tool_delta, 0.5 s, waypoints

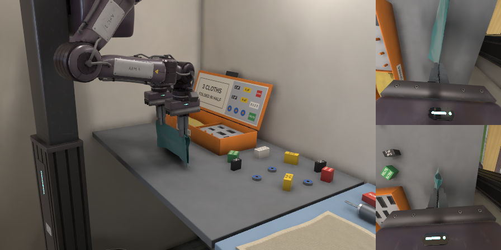R -14 354 1088, 2 100 1, -87 2 -50, 3. L -99 354 1235, 3 100 2, -86 4 -50, 2. Base. Camera 1278, 0 29 96, 100 -1 0

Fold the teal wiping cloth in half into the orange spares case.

R474464450510500499501 L473465449509500500501 B500499500
